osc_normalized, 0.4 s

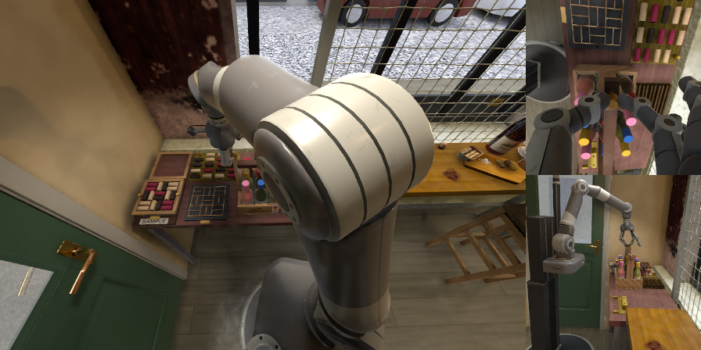R 449 375 1145, 11 2 -99, 97 22 11, 8, tips 0 -17 174, 30 96 176, 0 15 177, -30 95 176. Base. Camera 12 170 1659, 59 11 -80, 18 -98 0

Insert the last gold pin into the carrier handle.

[0.000, -0.002, -0.046, 0.000, 0.000, 0.000, 1.00, 0.000, 0.000, 0.000, 0.000, 0.000, 0.000, 0.000, 0.000, 0.000, 0.000, 0.000, 0.000, 0.000, 0.000, 0.000]
